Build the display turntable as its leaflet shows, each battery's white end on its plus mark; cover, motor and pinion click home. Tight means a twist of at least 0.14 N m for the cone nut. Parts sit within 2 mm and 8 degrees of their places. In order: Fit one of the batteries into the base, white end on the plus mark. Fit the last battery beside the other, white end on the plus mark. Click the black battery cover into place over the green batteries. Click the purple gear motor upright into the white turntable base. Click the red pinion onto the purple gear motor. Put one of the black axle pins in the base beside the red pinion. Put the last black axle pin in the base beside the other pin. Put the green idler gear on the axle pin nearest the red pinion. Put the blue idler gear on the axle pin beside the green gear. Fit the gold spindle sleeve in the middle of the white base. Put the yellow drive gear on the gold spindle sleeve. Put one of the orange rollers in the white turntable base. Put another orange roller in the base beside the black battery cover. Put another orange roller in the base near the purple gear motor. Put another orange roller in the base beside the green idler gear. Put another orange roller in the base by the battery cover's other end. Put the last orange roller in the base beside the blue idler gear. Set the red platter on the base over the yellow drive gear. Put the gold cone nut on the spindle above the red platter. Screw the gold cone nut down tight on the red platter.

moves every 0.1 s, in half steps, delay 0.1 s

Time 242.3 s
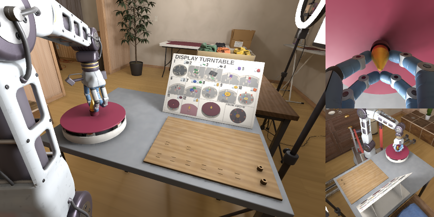C529 R437580401503600502436500577022t518482647i518520647m482506643r482493643e443500306

R504500486500588500500
R502500486500588500500
R499500487500588500500
R496500488500588500500
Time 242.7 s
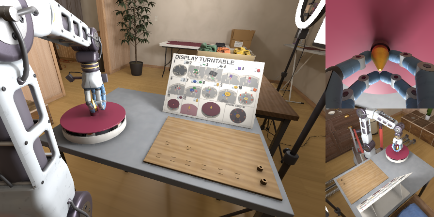C529 R438580398503600500495501600022t518482647i518520647m482506643r482493643e443500304

R495500487502588501500
R492500488502588501500
R491500490500586500500
R490500494500586500500
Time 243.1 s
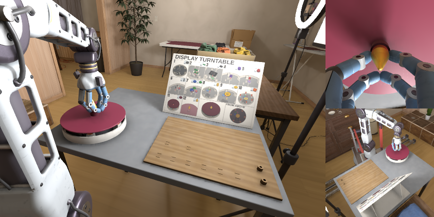C529 R437580395503600498556500583022t518482647i518520647m482506643r482493643e443500303

R490502494500588500500
R489502495500588500500
R488500497500588500500
R487500501500588500500
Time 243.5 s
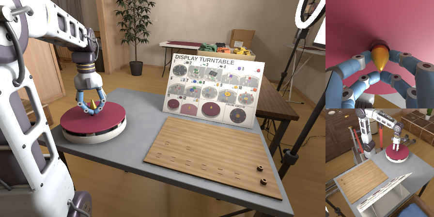C529 R435580393501600497591500541022t518482647i518520647m482506643r482493643e443500302

R487502501500584500500
R500500500500496500500
hold
hold
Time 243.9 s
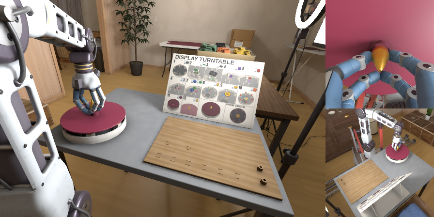C529 R433580393499600496600500495022t518482647i518520647m482506643r482493643e443500302

hold
hold
R500500500500504500500
R500500500500508500500t500519492i499475490m500487494r500513494
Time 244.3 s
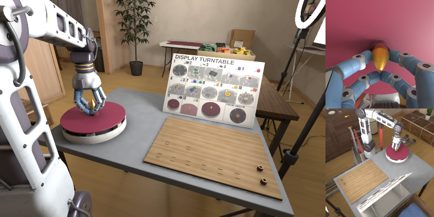C529 R433580393500600496600500503022t519482647i518520647m482506643r482493643e443500302

R500500500500512500500t500527487i499465482m500477487r500523487
R497500501500516500500t500525488i499468484m500480489r500520489
R497500501500516500500t500528486i499464481m500478486r500523486
R497500501500516500500t500530484i499461478m500475483r500526483
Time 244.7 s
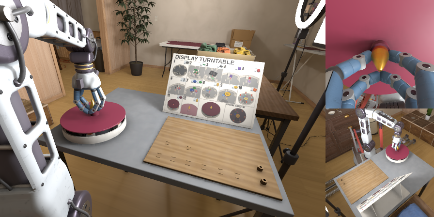C529 R433580393499600496600501493020t518483647i518519647m482505643r482495643e443500302

R499500502500514500500t500531483i499459476m500473482r500527482
R500500500500512500500
R500500500i499459476
Ri499459476
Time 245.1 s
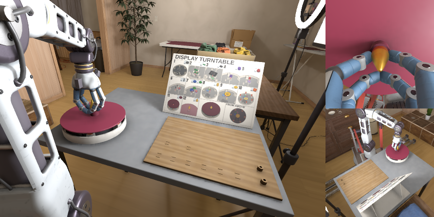C529 R432580393499600496599501485020t517483647i518519647m482505642r482495642e443500302

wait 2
R500500500500506500500
R500500500500510500500
R500500500500510500500
R500500500500508500500i499459476
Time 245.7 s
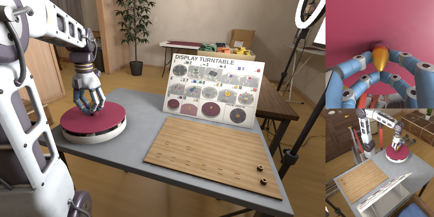C529 R432580393499600496598501482020t517483647i518519647m482505642r482495642e443500302

R500500500500506500500i499459476
Ri498459476
Rt502530484i498459476
Ri498459476
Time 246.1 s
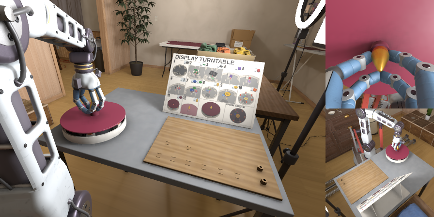C529 R432580393499600496598501478020t517483647i518519647m482505642r482495642e443500302

Rt501524489i498468484m500479487r500521487
Rt500508497i499488496m500492496r500508496
Rt499500500i500500501m500500501r500500501
Rt500499500i500501500m500501500r500499500
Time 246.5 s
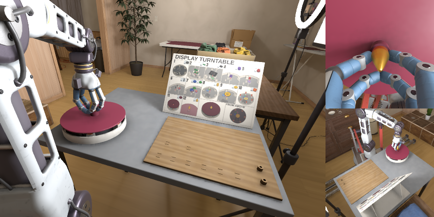C529 R432580393499600496598501478022t517482647i518520647m482506643r482494643e443500302

hold
R500500500t500500499i500501499m500500499r500500499
Rt500498499i500502499m500502499r500498499
Rt501494499i500506499m500510501r500490501
R500498500t501490499i500509500m500516503r500484503
R500486500t501490500i500511500m500520503r500481503
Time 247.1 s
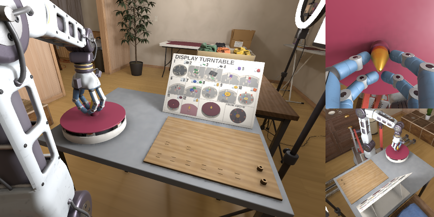C529 R432580393499600496597501478032t517477647i518524646m482512643r482488643e443500302

R500472500t501490500i500511500m500519502r500482502
R501454498t500490500i500511500m500516501r500484501
R502438496t500490500i500512500m500515501r500485501
R502426490t500489500i500512500m500513500r500486500
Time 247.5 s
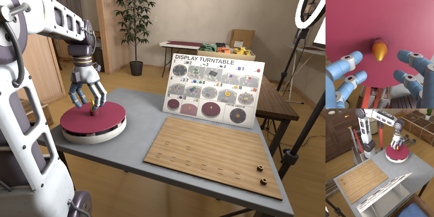C529 R432573393499600497597501478057t518464646i518537646m482533646r482467646e443500301

R501422483t500489500i500512500m500513500r500487500
R502420475t500489500i500512500m500512500r500487500
R503424471t500489500i500512500m500513500r500488500
R504430469t500489500i500512500m500512500r500488500
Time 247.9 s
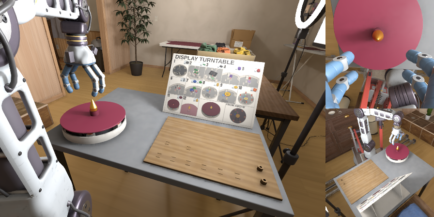C529 R433556389499600497598501478085t518450646i518551647m482548646r482452647e444500297

R503440473t500488500i500512500m500512500r500488500
R502454479t500488500i500512500m500512500r500488500
R502470486t500489500i500512500m500512500r500488500
R501484492t500491501i500510500m500512500r500488500
